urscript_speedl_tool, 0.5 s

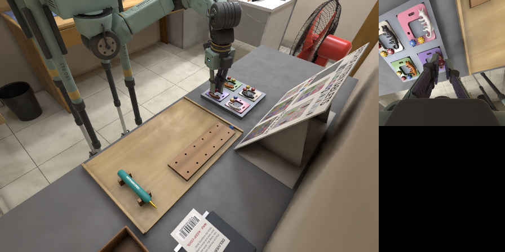R 112 448 630, 2 100 2, -87 3 -49, 14. Base. Camera 520, 2 72 69, 100 -3 0

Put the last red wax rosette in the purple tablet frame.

speedl(in_tool([-0.048, -0.089, 0.020, 0.00, 0.00, -0.32]), a=5)
rq_move(235)
set_base([0.000, 0.000, 0.000])
